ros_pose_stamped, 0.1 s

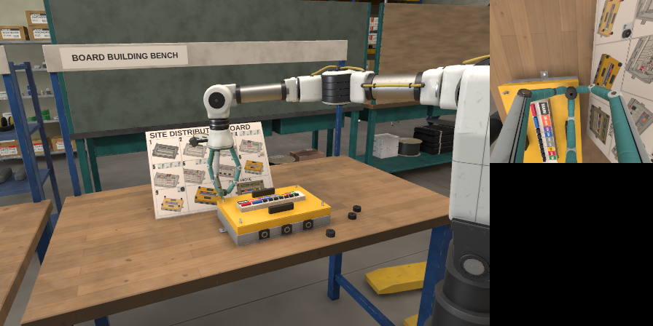R 671 40 95, 0 0 -100, 46 -89 0, 19, tips 0 -16 199, 14 8 199, -13 7 199. Base. Camera -21 723 497, 63 -72 -30, -76 -65 -3
pose: {position: {x: 0.6710, y: 0.0405, z: 0.0951}, orientation: {x: -0.971, y: -0.239, z: 0.000, w: 0.000}}
gripper: {position: 0.0190}
thumb: {thumb_x: 0.0000, thumb_y: -0.0162, thumb_z: 0.1986}
index: {index_x: 0.0140, index_y: 0.0084, index_z: 0.1988}
middle: {middle_x: -0.0132, middle_y: 0.0073, middle_z: 0.1990}
base: {forward: 0.0000, left: 0.0000, turn_left: 0.000}

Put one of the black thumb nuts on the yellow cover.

pose: {position: {x: 0.6705, y: 0.0409, z: 0.0884}, orientation: {x: -0.971, y: -0.239, z: 0.000, w: 0.000}}
gripper: {position: 0.0044}
thumb: {thumb_x: 0.0000, thumb_y: -0.0002, thumb_z: 0.1931}
index: {index_x: -0.0048, index_y: -0.0038, index_z: 0.1909}
middle: {middle_x: 0.0054, middle_y: -0.0063, middle_z: 0.1910}
base: {forward: 0.0000, left: -0.0001, turn_left: 0.000}
